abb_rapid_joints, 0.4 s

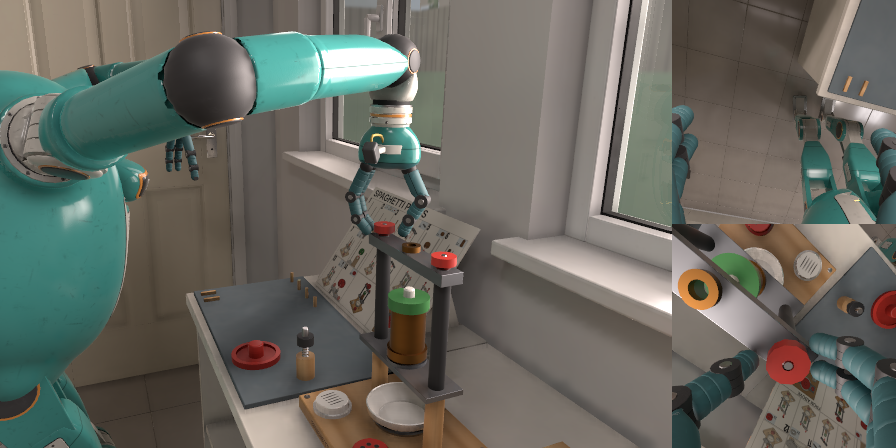R joints 81 100 -62 96 -75 94 75, 413 -478 303, -1 0 -100, -54 84 0, 38, tips 0 -27 145, 12 27 147, -12 28 147. L joints 87 80 -57 127 -75 95 -22, 358 234 288, 0 0 -100, 0 -100 0, 126, tips 0 75 145, 12 -74 147, -12 -74 147. Torso joints 473. Base. Camera -100 -1084 521, 55 79 -27, 82 -57 1
T_ROB_R: MoveAbsJ [80.9,99.6,-62.5,95.9,-75.3,94.2,74.8], vmax, fine, tool0;
T_ROB_R: g_MoveTo 37.6;
T_ROB_R: Set_thumb [0.0,-27.4,145.0];
T_ROB_R: Set_index [11.5,26.7,146.8];
T_ROB_R: Set_middle [-11.5,27.9,146.5];
T_ROB_L: MoveAbsJ [87.0,80.3,-56.7,126.8,-75.2,94.8,-21.8], vmax, fine, tool0;
T_ROB_L: g_MoveTo 126.1;
T_ROB_L: Set_thumb [0.0,75.1,145.4];
T_ROB_L: Set_index [11.5,-74.1,146.5];
T_ROB_L: Set_middle [-11.5,-74.1,146.5];
Set_torso [472.6];
Set_base [0.0,0.0,0.0];

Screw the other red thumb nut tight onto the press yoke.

T_ROB_R: MoveAbsJ [78.3,99.0,-59.2,95.7,-75.9,94.9,23.6], vmax, fine, tool0;
T_ROB_R: g_MoveTo 37.1;
T_ROB_R: Set_thumb [0.0,-27.1,145.0];
T_ROB_R: Set_index [11.5,26.9,146.7];
T_ROB_R: Set_middle [-11.5,26.7,146.6];
